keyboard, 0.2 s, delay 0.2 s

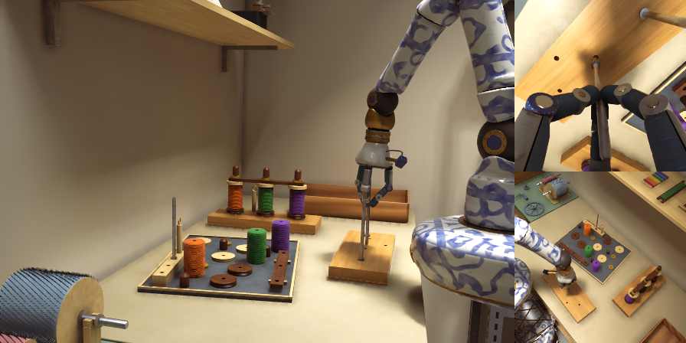R 284 254 1275, -8 100 0, -100 -8 0, 3, tips 0 -10 146, 8 4 146, -8 4 146. Base. Camera 1189, 0 14 99, 100 -2 0

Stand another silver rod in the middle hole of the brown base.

> f6 x2
